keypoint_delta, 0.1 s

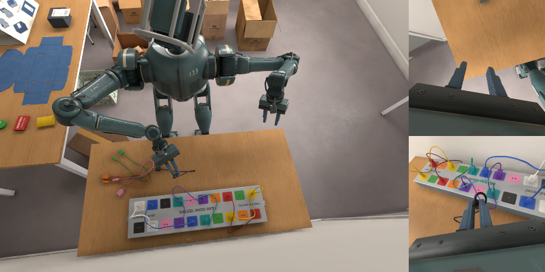R -90 876 208, 44 61 -66, -81 -4 -58, 11. L 336 788 432, 16 93 -33, -85 30 44, 42. Base. Camera 1045, 4 91 41, 100 -4 0

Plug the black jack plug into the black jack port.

R459524458507499507527500516 L500500500
